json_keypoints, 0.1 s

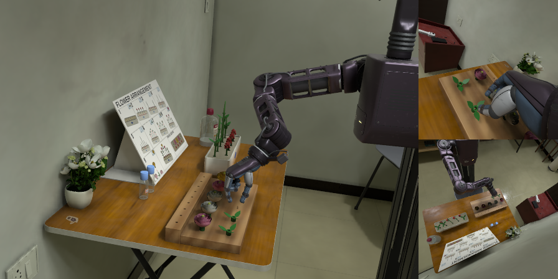R 434 136 93, 1 15 -99, 94 33 6, 11, tips 13 23 105, 13 56 105, 5 37 62, -8 34 55, -18 33 50. Base. Camera 419 1238 616, 9 -95 -31, -99 -11 7
{"arm": {"points": [432.5, 118.2, 211.8, 419.4, 130.8, 92.1, 449.0, 141.1, 94.1], "thumb": [12.7, 22.6, 104.7], "index": [12.9, 56.4, 105.2], "middle": [5.4, 36.9, 62.3], "ring": [-8.4, 34.1, 55.3], "little": [-18.2, 33.0, 49.6]}, "base": [0.0, 0.0, 0.000]}

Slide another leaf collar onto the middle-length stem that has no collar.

{"arm": {"points": [431.9, 123.6, 197.0, 419.2, 136.6, 77.3, 448.8, 146.9, 79.4], "thumb": [12.8, 22.9, 104.7], "index": [12.7, 55.7, 105.2], "middle": [5.4, 36.9, 61.5], "ring": [-8.4, 33.9, 55.0], "little": [-17.9, 33.5, 49.0]}, "base": [0.1, -0.2, -0.001]}
